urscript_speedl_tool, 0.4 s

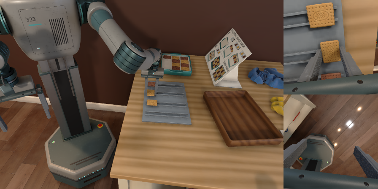R -391 510 450, 0 100 0, -88 0 -47, 128. L 82 743 922, 0 100 0, -100 0 5, 47. Base. Camera 774, 2 64 77, 100 -3 0

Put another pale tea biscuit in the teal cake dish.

speedl(in_tool([0.000, 0.000, 0.000, 0.00, 0.00, 0.00]), a=5) # right
rq_move(0) # right
speedl(in_tool([-0.014, -0.004, -0.066, 0.02, -0.02, -0.14]), a=5) # left
rq_move(167) # left
set_base([0.000, 0.000, 0.000])
